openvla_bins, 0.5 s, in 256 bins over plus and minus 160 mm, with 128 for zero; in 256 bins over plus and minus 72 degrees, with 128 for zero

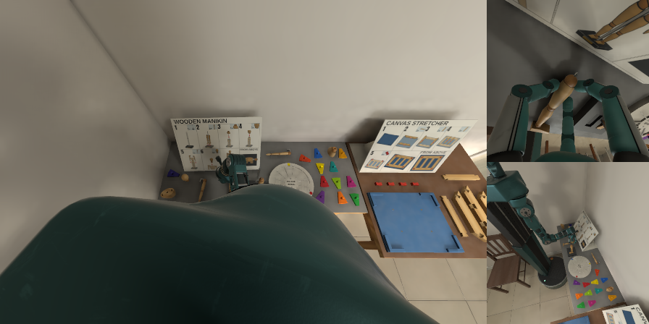R -58 101 863, 18 41 89, 98 -7 -16, 26, tips 0 -24 153, 17 10 152, -17 10 151. Base. Head 23 64. Camera 1620, 0 -45 -90

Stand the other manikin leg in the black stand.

128 115 101 128 128 128 19 128 128 128 130 127 128 126 128 129 128 128 128 128 128
